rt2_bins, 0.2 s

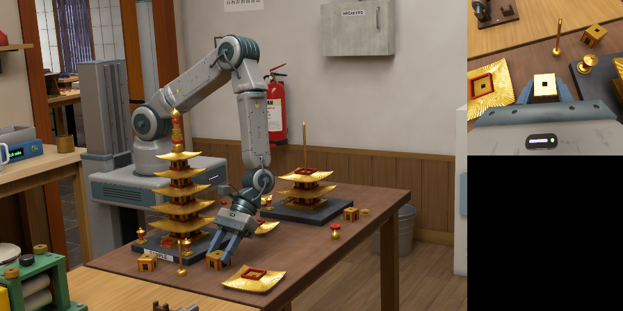R 452 -240 30, -15 -69 -71, -98 21 0, 43. Base. Camera 1373 -1442 631, -56 80 -22, 82 57 -6

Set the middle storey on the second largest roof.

0 128 128 128 128 128 128 178 128 128 128
